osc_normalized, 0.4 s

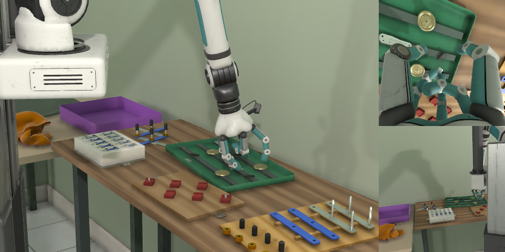R 512 257 58, 24 0 -97, -30 -95 -7, 49, tips 0 -59 147, 56 -18 146, -12 -17 94, -10 14 147, -16 -6 147. Camera 193 -1296 634, 11 95 -29, 99 -11 1

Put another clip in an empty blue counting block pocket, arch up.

[-0.521, 0.395, 0.105, -0.042, 0.042, 0.183, 0.39, 0.000, 0.000, 0.000, 0.000, 0.000, 0.000, 0.000, 0.000, 0.000, 0.000, 0.000, 0.000, 0.000, 0.000, 0.000]
